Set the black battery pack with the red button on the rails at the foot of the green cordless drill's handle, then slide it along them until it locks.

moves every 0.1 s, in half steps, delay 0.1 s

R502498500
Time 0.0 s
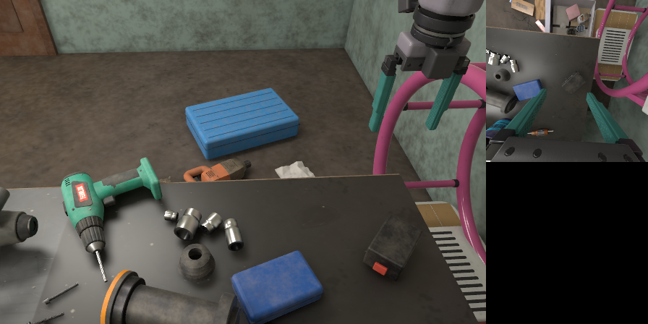C543 R557588368500600500600500506080e630460373

R500498502502498500500
R497500503501492502500
R490502508505484503500
R483504510509474504500
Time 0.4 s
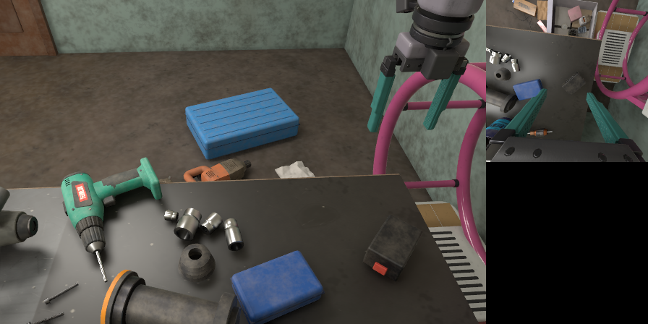C543 R556589369499600502599501512080e629460373

R474506514513464507500
R467508519516454510500
R460510519520446511500
R456512520521442513500
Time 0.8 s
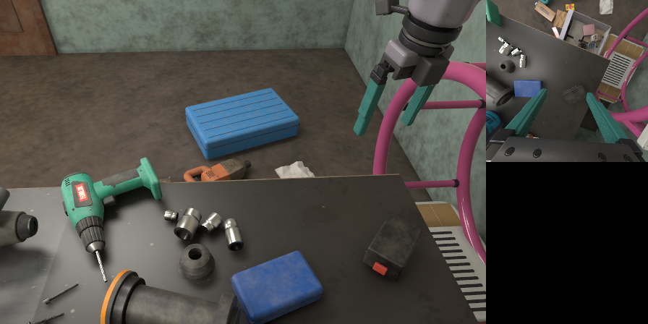C543 R548591372490599512590504544080e625461371

R456512520521442513500
R456510520521440513500
R450510521521440513500
R445512522521442515500
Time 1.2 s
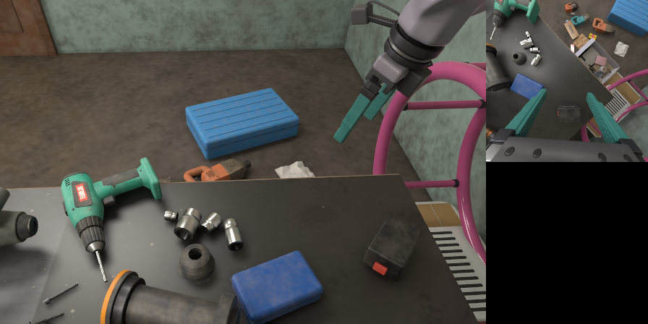C543 R538594376474595519562501579080e621463370

R428518526511446521500
R407526529500454527500
R393530536491464529500
R389532533485470529500
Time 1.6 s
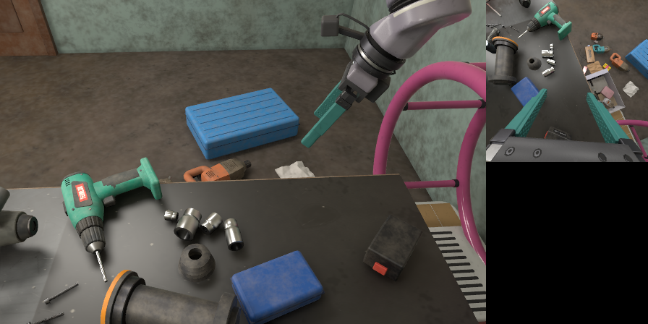C543 R519600381453588509531507595080e609467373

R388530537482472531500
R388530537482472533500
R391528535487472530500
R390530537492472525500
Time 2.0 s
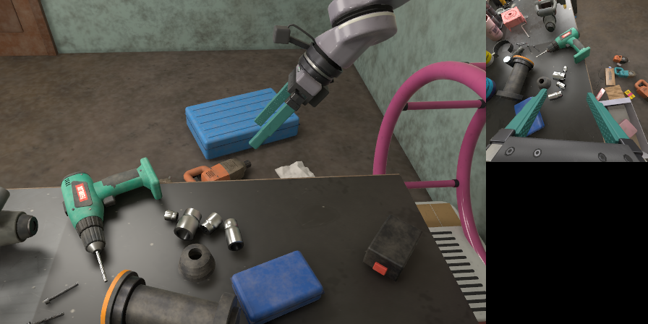C543 R495607387437576488507522597080e592479390

R392532538500472516500
R394532540507474512500
R394532540512474509500
R393534542514472510500e438588534
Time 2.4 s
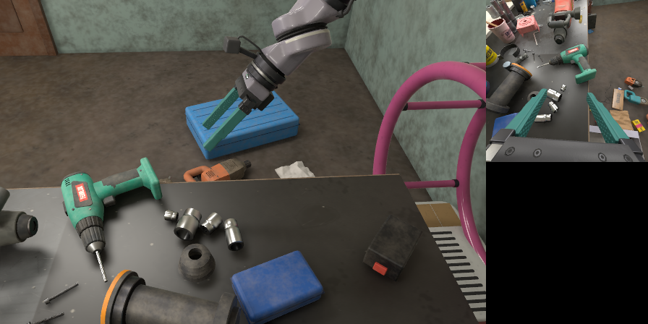C543 R471615394434571477484517597080e578496405

R395534542514474510500
R394534538515474508500
R398536537515476508500
R404540530513478507500
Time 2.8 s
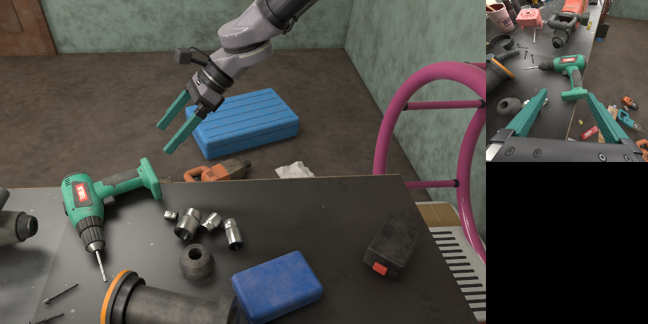C543 R449623402435571471464506593080e564516404

R425546519509486506500
R450550504505494503500
R470542497
R483526496
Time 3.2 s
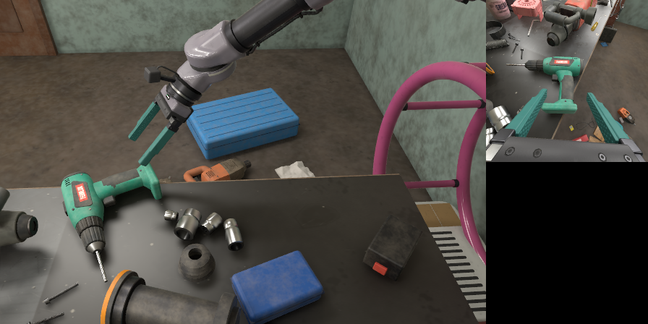C543 R437634403436571469457501590080e556534402

R492512498
hold
hold
hold
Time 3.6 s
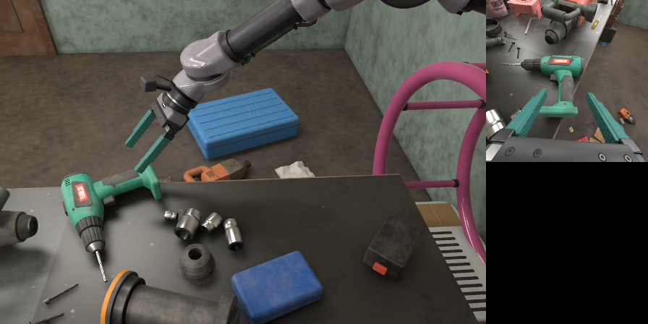C543 R436636402436570470458501591080e555536402

hold
hold
R504496501
R504494501
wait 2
R502498500
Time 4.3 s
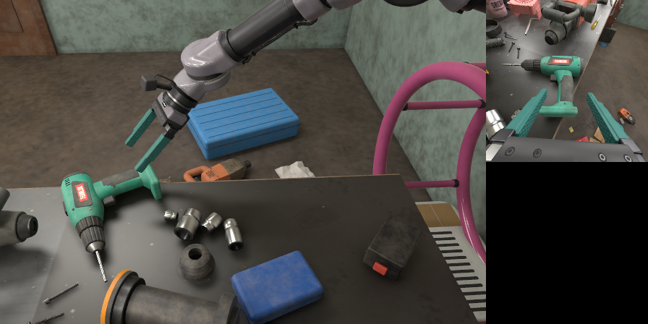C543 R436635402436570470458501591080e556536402

R500504500
R499510498
R495522495498498500500
R490532491
R484544488499500498500
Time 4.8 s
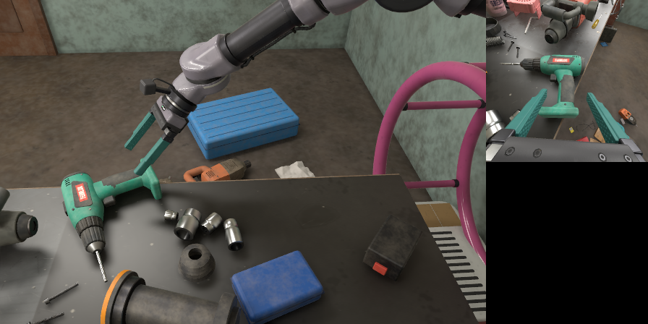C543 R435639402436570469457501590080e554541401

R483550484
R481548483
R479538487500500500500
R478528489
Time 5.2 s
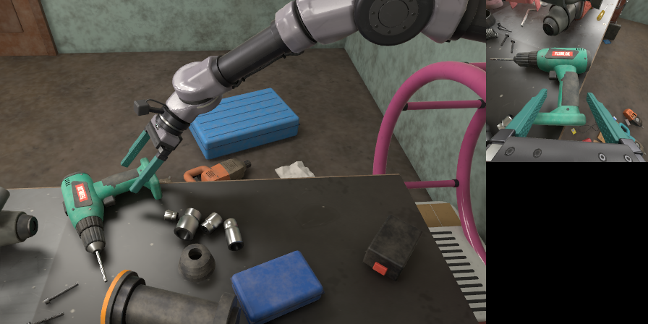C543 R431650398437571468457502590080e551554398

R480522491
R485516492
R491510496
hold
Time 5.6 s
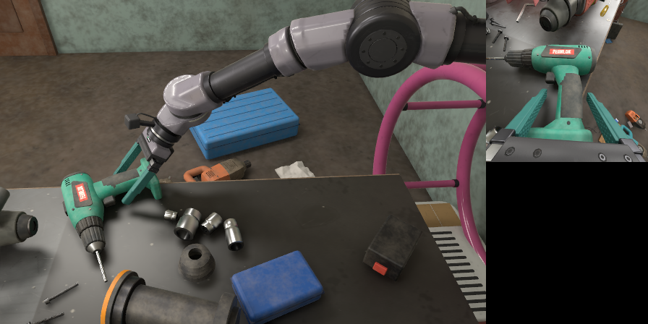C543 R427655396438571468457502590080e550564396

hold
hold
R502498500500500500460
R502498500500500500460
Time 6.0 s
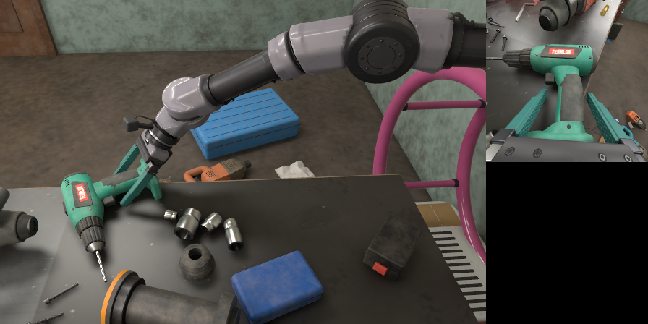C543 R426655396437571469457502590080e550564396

R504498501500500500460
R504496501
hold
R502496500500500500460
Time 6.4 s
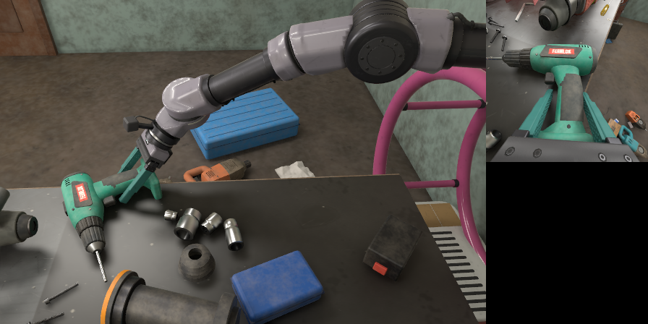C543 R426655396437571469457502590057e550564396

R502496500500500500490
R504492501500500500490
R508484502500498502490
R513468505
R518452511499496504500e507452522
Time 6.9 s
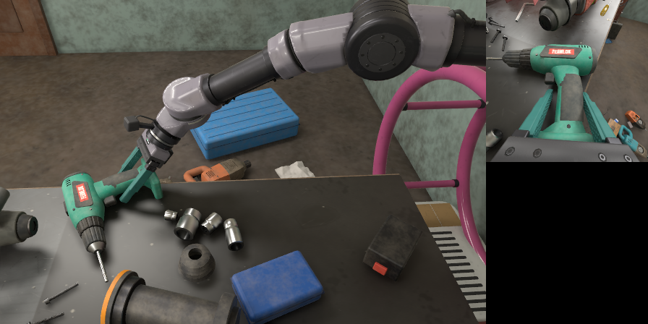C543 R428654396438572469457501590057e550560396

R520436511497494505500e513438530
R529428515494492507500
R541432510494484507500
R552446506492476506500
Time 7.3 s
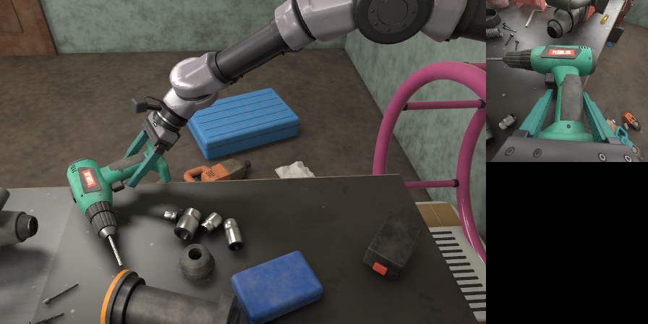C543 R434642399439571464450501587057e553545402

R557466502493470504500
R558476500493470504500
R560480498495468505500
R562480501495466505500
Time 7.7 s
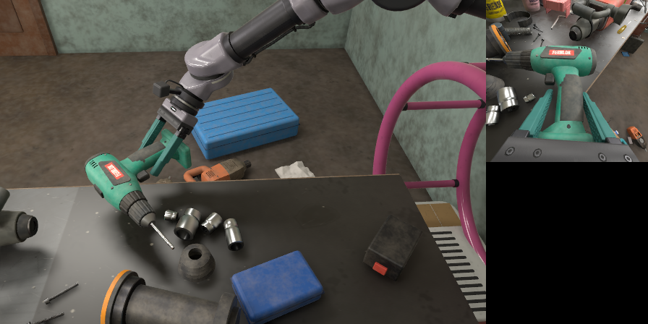C543 R446638399448569450431501573057e557539410

R562482499493466502500
R564484497493468502500
R571484497493468504500e519496540
R577486496493468502500e519494540
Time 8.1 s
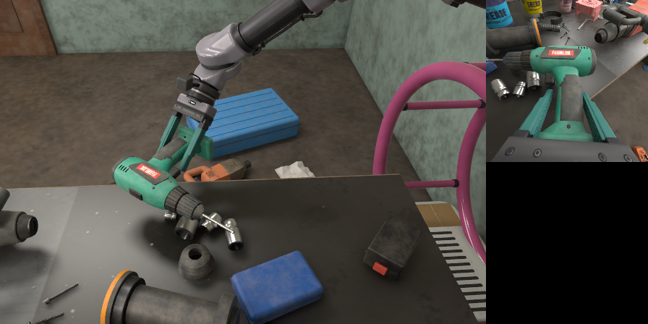C543 R460637399461568437415501553057e561536417

R583488496493468502500
R589490491493466502500
R597492491494466501500
R603496490494468499500
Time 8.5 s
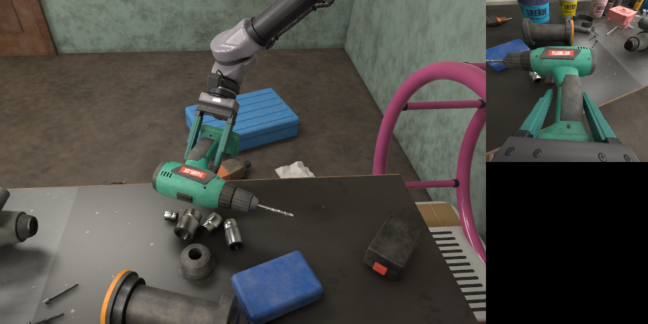C543 R478636398477567429405501531056e564531421

R606496487494468499500
R606498487492468498500e519484523
R604500488492470498500
R597504491494474499500
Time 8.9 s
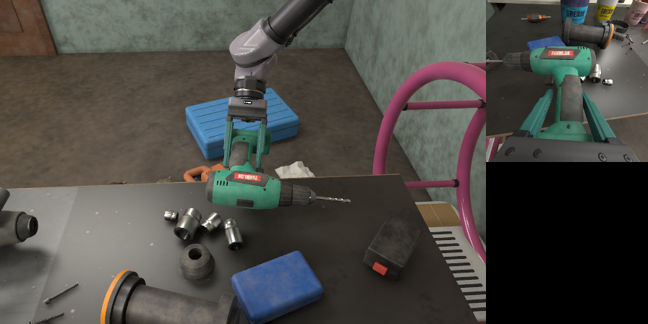C543 R500638396494566425400501508056e568525424

R574518491494480499500
R550534496494486499500
R531542499
R516534500
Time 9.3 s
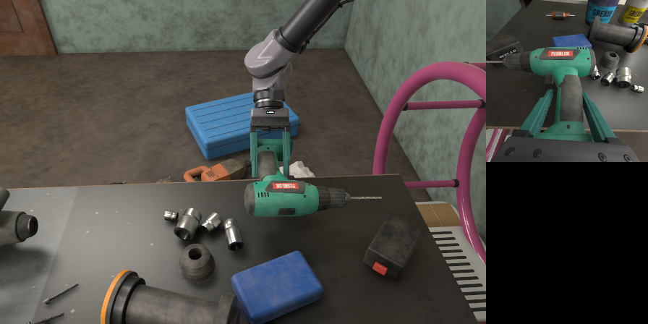C543 R512645395502566424400500497056e568527425

R510522500
R508512500
hold
R504496501495500497500
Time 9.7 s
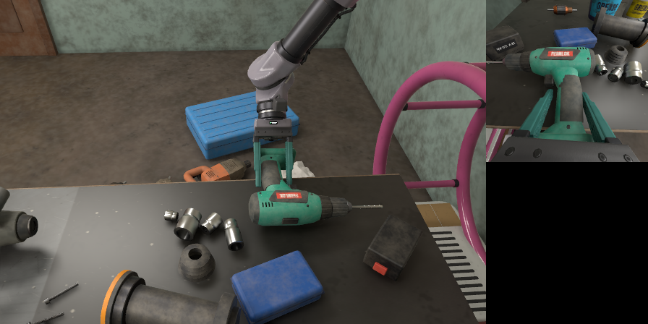C543 R513650395502565424400500497056e567530426

R502492500493500496500
hold
hold
hold
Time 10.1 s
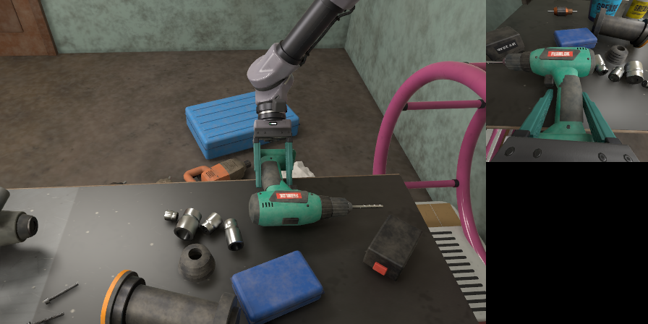C543 R513650395503564424400501497056e567531426

R502492500495500497500
R502494500
R502500500493502496500
R502506499493502494500
R501512496493504494500
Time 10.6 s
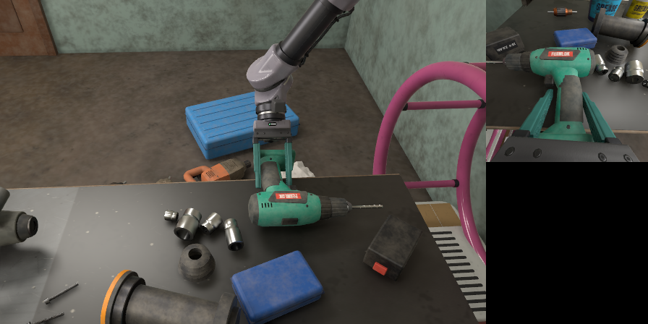C543 R513651395503563423400502498056e567533427

R501512496493502496500e498524510
R502510500493502496500e500522510
R502506500e498516508
R502504499e499512506
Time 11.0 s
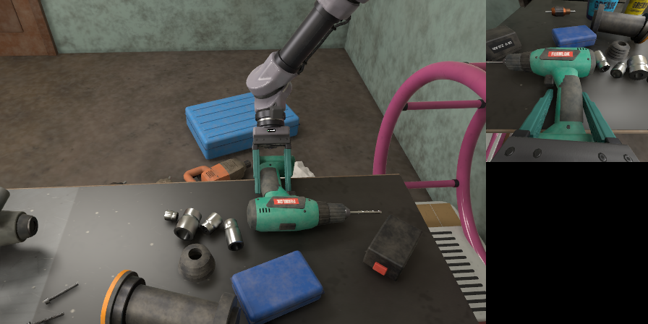C543 R512655394503562421400504500056e566537428

Re501510506
R504500501
R504504499498500500524
hold
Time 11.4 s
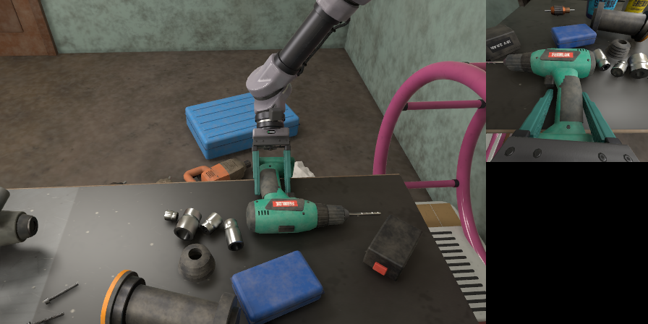C543 R512655394503562422400504500056e566536427

hold
hold
hold
hold
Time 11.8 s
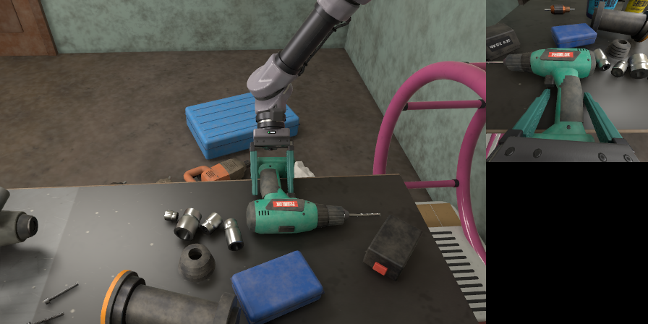C543 R512656394503562422400504500080e566537428

hold
hold
R500492508
R500486518501498502500
